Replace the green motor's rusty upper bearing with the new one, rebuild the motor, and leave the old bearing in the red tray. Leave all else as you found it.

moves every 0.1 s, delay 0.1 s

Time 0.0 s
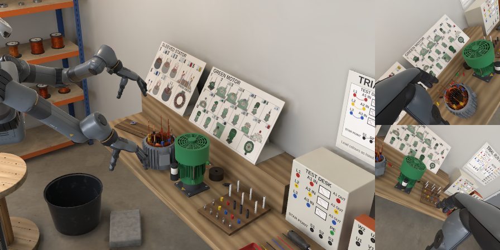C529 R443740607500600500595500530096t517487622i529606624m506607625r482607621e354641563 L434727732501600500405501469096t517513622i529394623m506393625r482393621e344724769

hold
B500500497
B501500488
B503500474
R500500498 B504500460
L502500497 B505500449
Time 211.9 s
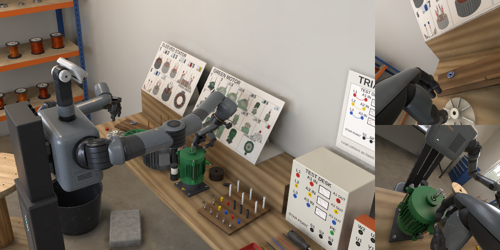C529 R516779700501600500401501510006t517530607i525559609m506545564r487542557e486726634 L400795808500600500479500402037t517480623i526427625m506427625r487460567e317773743

R502499499500550500500t500502500m500499507r500499505
R501500499500551500500m500498507r500499505e512490440
R501500500501552500500m500500507r500499506
R501500500501552500500m500500505r500499505e501483447
R501500499501550500500
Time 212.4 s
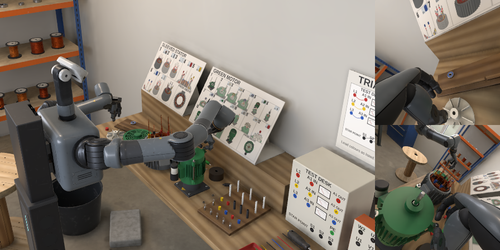C529 R517779700501600499449501586004t517531607i525561609m506544573r487540565e491720604 L400795807500600500479500402037t517480623i526427625m506427625r487460567e317772743

R501499499501548500500r500500502e493473467
R501500499501543500500m500500501
R501500499500538500500e491470489
R500500499500535499500
R500499499501535499500
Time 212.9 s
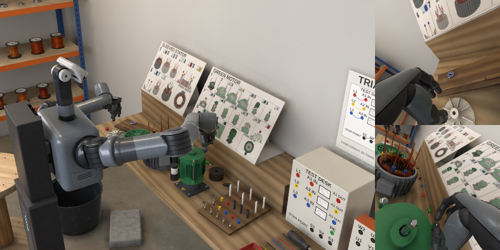C529 R518779699500600499517501598004t517532607i525561609m506544575r487540566e488708594 L400795807500600500479500402037t517480623i526427625m506427625r487460567e317772743

R499500499501535500500e497489501
R501500499500538500500
R501501499500544500500
R500501499500548499500e503501520
R499499500500551499500
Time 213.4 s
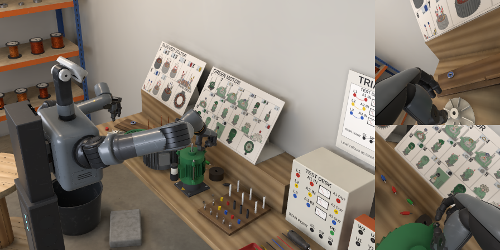C529 R517779698499600500584501555004t517532607i525561609m506544575r487540566e487703598 L400795807500600500479500402037t517480623i526427625m506427625r487460567e317772743

R499498500500551499500e500497538
R499499499500552499500
R499500499499551500500e497501545
R498500499499551500500
R498499499499551500500t501500500
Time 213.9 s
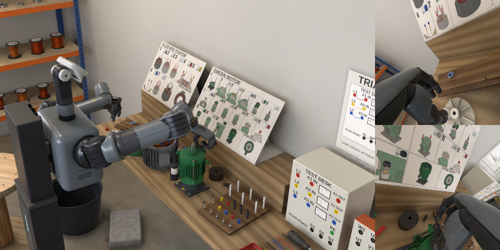C529 R517779698500600501593500464005t517531608i525561609m506544575r487540566e486704620 L400795807500600500479500402037t517480623i526427625m506427625r487460567e317772743

R497500500499551501500e491511543
R497500501499544501500
R498500501499524501500
hold
hold
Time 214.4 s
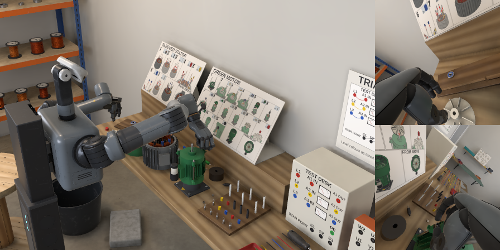C529 R516779698500600500557500418005t517531608i525561609m506544575r487540566e483708633 L400795807500600500479500402037t517480623i526427625m506427625r487460567e317772743

hold
R499500500500499500500t500504500i500495500
Rt500505500
R500500500500498500500i500494500
Rt500498500i500494500
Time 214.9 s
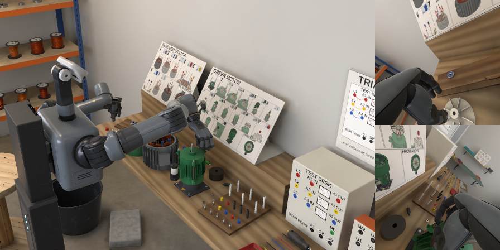C529 R516779698500600500558500419000t517534608i525557609m506544575r487540566e483708633 L400795807500600500479500402037t517480623i526427625m506427625r487460567e317772743

R501500499500498500500t500500499i500498498
Rt501505497i500495496m500500498r500500498
R500500500500498500500t501511495i499493494m500500497r500500497
R500500500500495500500
R501500500500478500500t502511496i500491496m500500497r500500497
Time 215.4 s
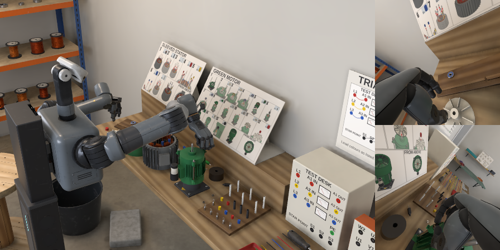C529 R516779698500600500563500422000t517534607i525555608m506544572r487540564e484707632 L400795807500600500479500402037t517480623i526427625m506427625r487460567e317772743

R502501500500460500500i499491495m500500497r500500497e506488470
R502501499501451500500m500500497
R502502500501450501500m500500497r500500497
R502502500500450501500e505495457
R502502501500449500500m500500497r500501497
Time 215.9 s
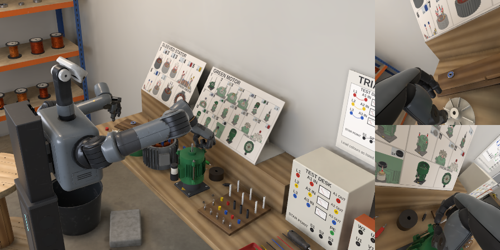C529 R517778698500600500600500495000t517535607i525555609m506544568r487540560e487703612 L400795807500600500479500402037t517480623i526427625m506427625r487460567e317772743

R502502501500449500500
R502502501500449501500m500500497r500501498e499502463
R501502501500449501500
R501502501501451501500e496497479
R501502501501457501500i499490494m500501499r500501499
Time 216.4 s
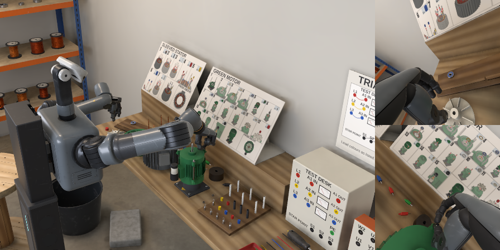C529 R517778699500600500563501578000t517535607i525555609m506544565r487541557e486702595 L400795807500600500479500402037t517480623i526427625m506427625r487460567e317772743

R501502501500464500500e498495500
R501502501500467500500
R501501501500467500500e506517501
R500501501500466501500
R500501502500464501500
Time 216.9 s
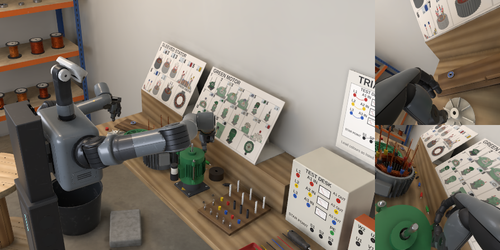C529 R517778699501600499503501600000t517535608i525555609m506545564r486542556e488707595 L400795807500600500479500402037t517480623i526427625m506427625r487460567e317772743

R499501502500458501500
R499501502501453501500
R499501501501450501500e505525539
R498501501500449501500
R498501501499449501500
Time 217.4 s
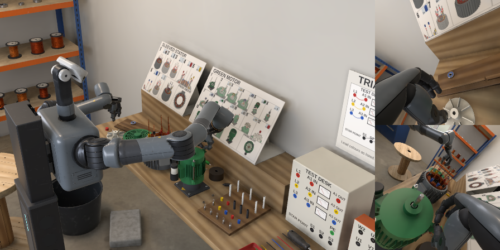C529 R516778699501600500427501568000t517535608i525555609m506545564r486542556e491721611 L400795807500600500479500402037t517480623i526427625m506427625r487460567e317772743

R498501500500449501500e490510562
R498501500500448501500
R498500500499452500500
R498500500499470501500
hold
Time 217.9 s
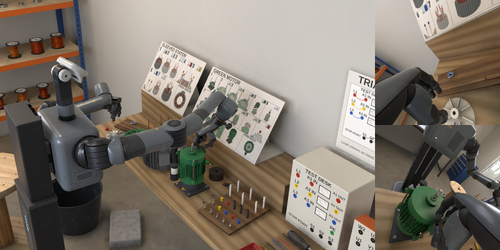C529 R516778699500600501400500493000t517535608i525555609m506545564r486542556e483725640 L400795807500600500479500402037t517480623i526427625m506427625r487460567e317772743

hold
hold
Rt502508496i499493496
R499501500499501500500t501503499i500497499
R499501500500502500500t500499500i500501500
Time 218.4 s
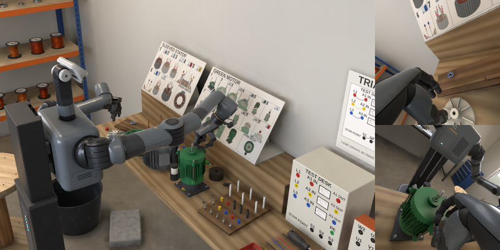C529 R516778699500600500400500492000t517535608i525555609m506545564r486542556e482725641 L400795807500600500479500402037t517480623i526427625m506427625r487460567e317772743

R499501500500502500500i500502500
R500501500500502500500t500498500i500503500
R500501500500505500500t500497500i500503500
R501500500500522500500t500496500i500503500
R502500500500540499500t500496500e520494450
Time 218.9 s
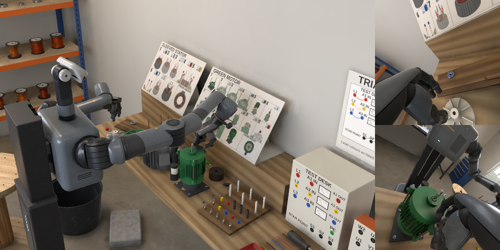C529 R516779700500600500400500507004t517531608i525558609m506545564r486542556e485725635 L400795808500600500479500402037t517480623i526427625m506427625r487460567e317772743

R502499499500549500500t500499500i500503500m500500502r500499502
R501499499500552500500t500501500m500500506r500499505e513489438
R501500500500552500500m500498507r500499505
R501500500501552500500t500502500m500499507r500499506e501479447
R501500499501551500500m500500505r500499505
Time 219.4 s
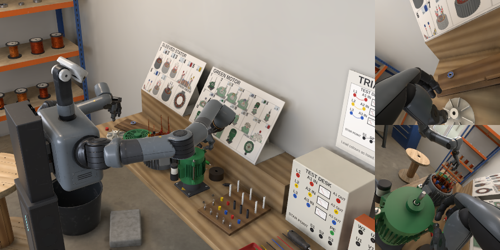C529 R517779700501600499445501584005t517531608i525561609m506543571r487541562e491718606 L400795807500600500479500402037t517480623i526427625m506427625r487460567e317772743

R502499499501549500500m500501504r500499504
R501499499501543500500r500500503
R501499500501537499500m500500501e491470489
R501500500500534499500
R501500499500533499500e491474500
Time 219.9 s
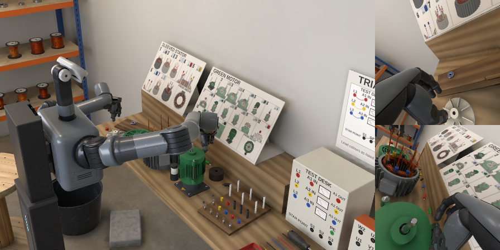C529 R517779699500600499519501598004t517532608i525561609m506544575r487540567e487704595 L400795807500600500479500402037t517480623i526427625m506427625r487460567e317772743

R500500499501533500500t501500500e493479503
R500500499501533500500
R500500499500538500500
R501500498500546500500e501500514
R500499499500550499500
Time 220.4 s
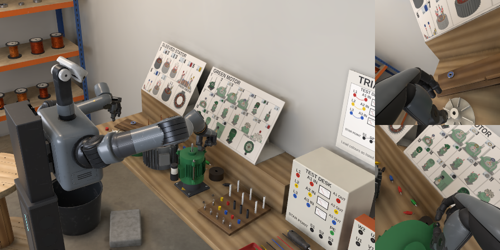C529 R517779698499600500577501564005t518531608i525561609m506544575r487540567e485698599 L400795807500600500479500402037t517480623i526427625m506427625r487460567e317772743

R499499500500551499500
R499499500500552499500e499497541
R499500499499551499500
R499500499499551500500e494501546
R498500499499552500500
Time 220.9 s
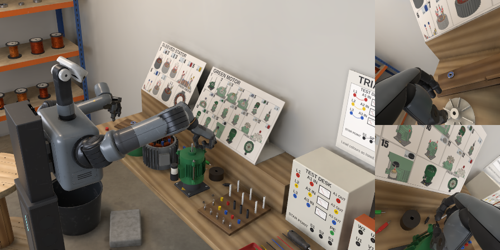C529 R517779698500600500599500484005t518531608i525561609m506544575r487540567e485698614 L400795807500600500479500402037t517480623i526427625m506427625r487460567e317772743

R498499500499551500500t500501500
R497500500499551500500e491514541
R497501500499536501500
R498500500499516501500
hold
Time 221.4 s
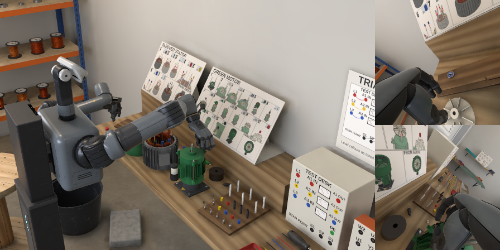C529 R516779698500600500558500419004t518532608i525561609m506544575r487540567e481703634 L400795807500600500479500402037t517480623i526427625m506427625r487460567e317772743

hold
R500500500500499500500i500499500
Rt500504500i500495500
R500500500500498500500
Rt500499500i500495500
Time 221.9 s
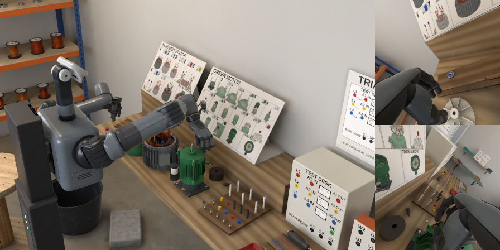C529 R516778698500600500559500419000t517534608i525557609m506544575r487540567e481703635 L400795807500600500479500402037t517480623i526427625m506427625r487460567e317772743

R501500499501498500500i500495500
Rt500500499i500499499
R500500500500498500500t501506498i500497498m500500499r500500499
R499500500500495500500t501510496i500494496m500500497r500500497
R501500500500478500500t501512495i499492495
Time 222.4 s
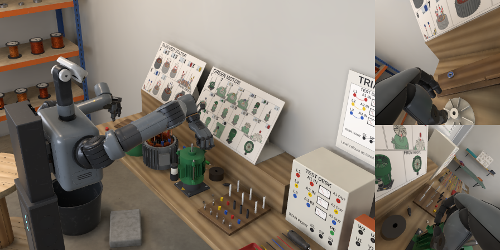C529 R516778698500600500563500422000t518534607i525555609m506544574r487540566e482703633 L400795807500600500479500402037t517480623i526427625m506427625r487460567e317772743

R502501500500460500500m500500497r500500497e506487471
R502501499500451500500t502511495i499490494m500500497r500500497
R502501499500450501500m500500497r500500497
R502501500500450501500m500500497r500500497e506495456
R502502500501450501500m500500497r500500497
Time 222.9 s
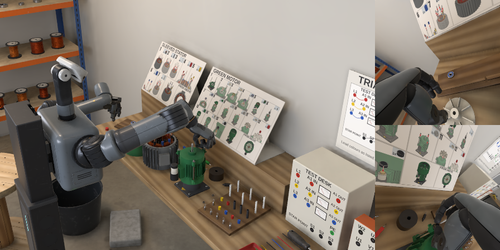C529 R517778698500600500600500496000t516535607i525555609m506544569r487540561e485698614 L400795807500600500479500402037t517480623i526427625m506427625r487460567e317772743

R502502501501450501500e502502459
R502502501500450500500m500500497r500501497
R501501501500451500500
R501502501500452501500e498499480
R501501501500458501500m500501498r500501499e496492493
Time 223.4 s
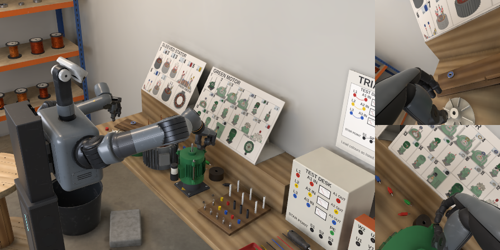C529 R517778699500600499564501577000t516535607i525555609m506544565r487541557e485698597 L400795807500600500479500402037t517480623i526427625m506427625r487460567e317772743

R501501501501465500500
R501501501501469500500
R501501501500468501500e508522497
R500501502500467501500e513538496
R500501502500466501500e513545499
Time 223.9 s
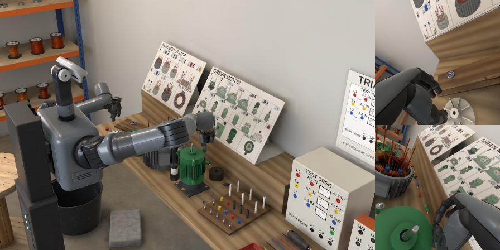C529 R517778699500600500513500599000t516535607i525555609m506545564r487542557e486701596 L400795807500600500479500402037t517480623i526427625m506427625r487460567e317772743

R500501501500461500500
R499500501500455501500
R499500501500451501500
R499500501500450501500
R498500501500450501500
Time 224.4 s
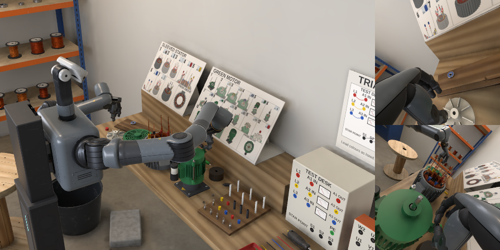C529 R516778699501600500431501573000t516535607i525555609m506545563r487542557e491722609 L400795807500600500479500402037t517480623i526427625m506427625r487460567e317772743

R498500501500449501500e491509561
R498500500500449500500
R498500500500449500500e478501565
R498500500499462500500
R499500500498482500500
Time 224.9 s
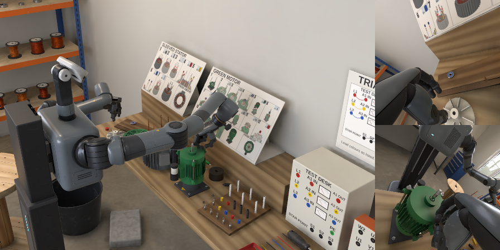C529 R516778699500600501400500495000t517535607i525555609m506545563r487542557e484725638 L400795807500600500479500402037t517480623i526427625m506427625r487460567e317772743

R499500500499495500500
hold
Rt503510495r500501500
R499500500499501500500t502505498i500495497
Rt500499500i500500501r500499500
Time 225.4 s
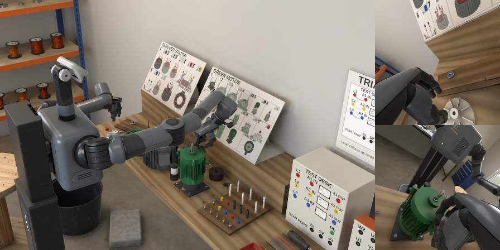C529 R516778699500600500400500491000t517535607i525555609m506545563r486543557e483725640 L400795807500600500479500402037t517480623i526427625m506427625r487460567e317772743

R499500500500502500500i500501500r500499500
R499500500500502500500t500498500i500502500
R500501500500502500500t500498500i500503500
R500501500500502500500t500496500i500504500
R501500500500514500500
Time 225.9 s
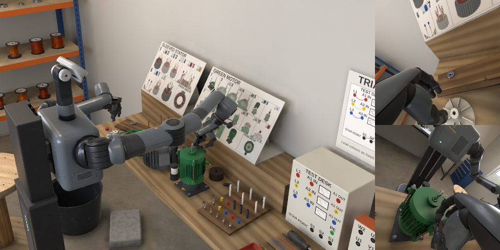C529 R516778699500600500400500494003t517532607i525558609m506545563r487542557e483725639 L400795807500600500479500402037t517480623i526427625m506427625r487460567e317772743

R502500501500534500500e516494460
R502500500500547500500t500501500i500502500m500499505r500499504
R502499498500551500500m500498507r500498506
R501499499500551500500t501502500m500498507r500498506
R501499500500552500500m500500506r500500506e504484446
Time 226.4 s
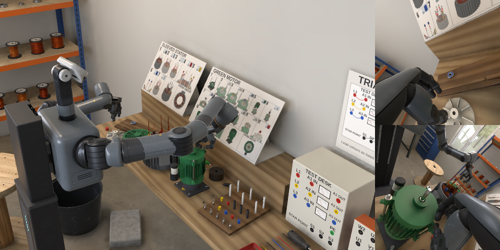C529 R517779699501600499425501567004t517531607i525561609m506543570r487540562e491722613 L400795807500600500479500402037t517480623i526427625m506427625r487460567e317772743

R501499500501551500500m500501504
R501500499501550500500m500501503r500500503e494474460
R501500499501546500500
R501499500501539499500m500500501r500500501e491470485
R501500500500535499500
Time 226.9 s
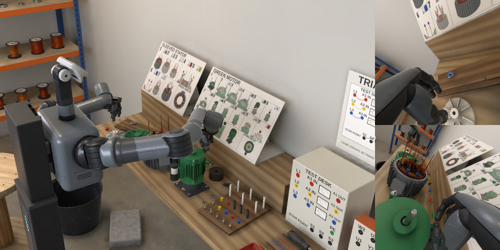C529 R517779699500600499502501600004t517532607i525561609m506544574r487540566e488708595 L400795807500600500479500402037t517480623i526427625m506427625r487460567e317772743

R500500499500534500500e491473499
R500500499501534500500
R500500499501533499500e496487503
R500500499500536500500
R500500499500543500500
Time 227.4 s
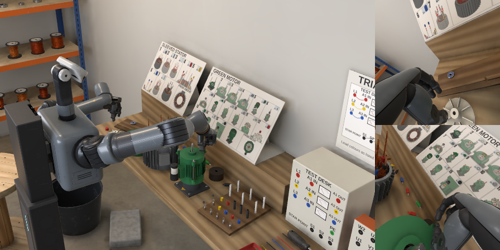C529 R517779699500600500555500584004t517532607i525561609m506544574r487540567e485699596 L400795807500600500479500402037t517480623i526427625m506427625r487460567e317772743

R501501499500549499500e502500521
R500500499500551499500
R499499499500551499500e499496538
R499499499500551500500
R499499500499552500500e495500546
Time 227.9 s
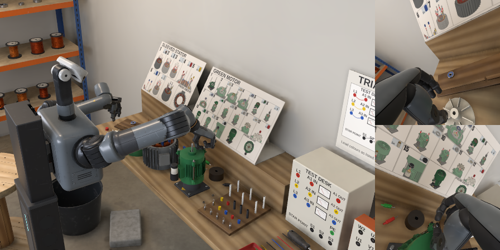C529 R517779698500600501600500509004t517532607i525561609m506544574r487540567e486699608 L400795807500600500479500402037t517480623i526427625m506427625r487460567e317772743

R498500499499552500500
R498499500499551500500
R498500500499551500500e491513543
R497500500499542501500
R497500500499522501500t500501500
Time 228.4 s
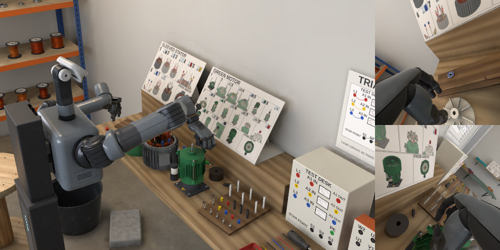C529 R517778698501600500562500422004t517531608i525561609m506544574r487540567e482703633 L400795807500600500479500402037t517480623i526427625m506427625r487460567e317772743

hold
hold
hold
Rt500504500i500494499
R501500501500499500500
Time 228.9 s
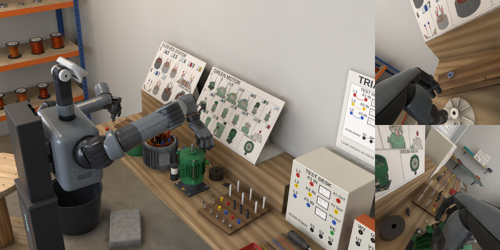C529 R516778698500600500558500419003t517533608i525560609m506544574r487540567e482704634 L400795807500600500479500402037t517480623i526427625m506427625r487460567e317772743

R501500500500498500500t500499500
Rt500498500i499495500
R500500499500499500500t501501499i500499499
R500501500500498500500t501506498i500497498m500500498r500500498
Rt502509496i500496496m500500497r500500497
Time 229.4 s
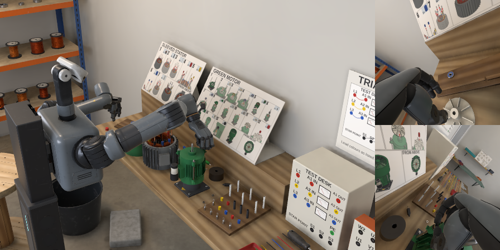C529 R516778698500600500560500420000t517533607i525555608m506544574r487540566e482704634 L400795807500600500479500402037t517480623i526427625m506427625r487460567e317772743

R500500500500495500500t501506498i500497498
R501500500500478500500m500500497r500500497
R502501500501460501500i500495498m500500497r500500497e506487470
R502501499501451501500t501507498i499494497m500500497
R502501500500449500500i499493497m500500497r500500497
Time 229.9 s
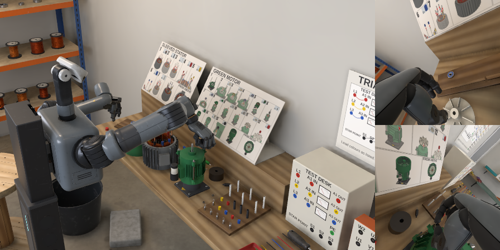C529 R517778698500600500591500459000t517534607i525555609m506544569r487540562e484700623 L400795807500600500479500402037t517480623i526427625m506427625r487460567e317772743

R502501500500449500500t501508497m500500497e506495456
R502502500501450501500
R502502501501450501500t502508497m500500497r500501498e502501459
R502502501500450501500
R501502501500450500500
